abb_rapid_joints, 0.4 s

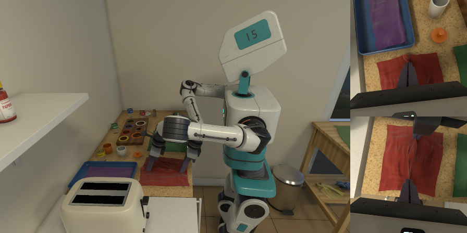R joints 101 -12 -108 103 77 -75 113, 342 116 16, 33 3 -94, 9 -100 0, 2. L joints 110 25 -127 104 -100 57 -92, 519 128 16, 34 4 -94, 9 -100 -1, 2. Torso joints 395. Base. Camera 223 890 729, 17 -88 -45, -98 -17 -3
T_ROB_R: MoveAbsJ [100.8,-12.1,-107.9,103.3,76.8,-74.9,113.3], vmax, fine, tool0;
T_ROB_R: g_MoveTo 2.2;
T_ROB_L: MoveAbsJ [110.3,24.7,-126.9,104.4,-100.4,56.7,-92.4], vmax, fine, tool0;
T_ROB_L: g_MoveTo 1.7;
Set_torso [395.0];
Set_base [0.0,0.0,0.0];

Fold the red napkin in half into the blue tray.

T_ROB_R: MoveAbsJ [101.7,-11.4,-106.6,104.0,78.0,-75.8,112.8], vmax, fine, tool0;
T_ROB_R: g_MoveTo 0.0;
T_ROB_L: MoveAbsJ [111.3,25.0,-126.4,104.7,-99.2,57.6,-93.1], vmax, fine, tool0;
T_ROB_L: g_MoveTo 0.0;
Set_base [0.1,0.0,0.0];
